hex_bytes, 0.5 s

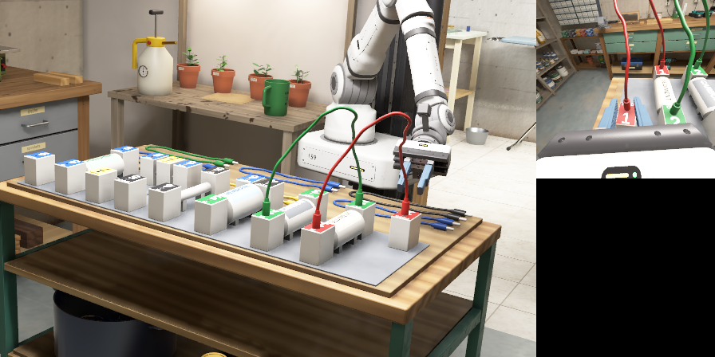R 308 428 1485, -34 41 -85, -93 0 38, 28. Base. Camera 1424, 2 28 96, 100 -6 0

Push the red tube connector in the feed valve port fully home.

802803926802819804BE2800800800
